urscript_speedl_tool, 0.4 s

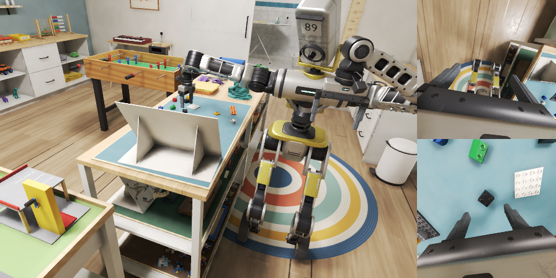R -102 592 1450, 1 100 0, 54 0 84, 75. L 395 321 702, 0 100 0, -94 0 34, 110. Base. Camera 667, 2 50 87, 100 -5 0

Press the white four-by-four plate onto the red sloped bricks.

speedl(in_tool([0.053, 0.216, 0.037, 0.01, -0.01, 0.09]), a=5) # right
rq_move(80) # right
speedl(in_tool([0.000, 0.000, 0.000, 0.00, 0.00, 0.00]), a=5) # left
rq_move(0) # left
set_base([0.000, 0.000, 0.000])
